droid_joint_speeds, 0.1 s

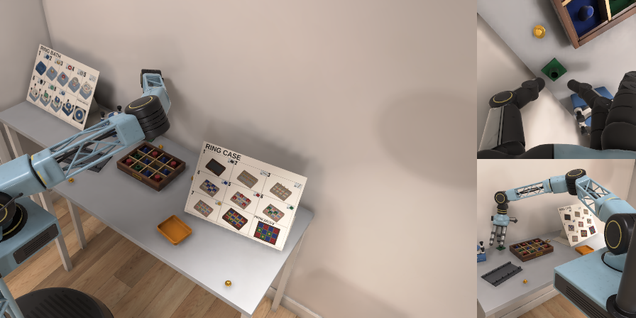R joints 27 74 70 80 -66 67 -101, 850 150 875, 3 13 -99, -84 55 5, 43, tips 0 -35 176, 30 122 159, 0 32 178, -30 125 157. Torso joints 508. Camera -209 -905 1987, 67 35 -65, 54 -83 11

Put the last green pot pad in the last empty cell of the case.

[-0.01, 0.02, -0.03, -0.01, -0.01, -0.03, -0.02, 0.72, 0.000, 0.000, 0.000, 0.000, 0.000, 0.000, 0.000, 0.000, 0.000, 0.000, 0.000, 0.000, 0.000]
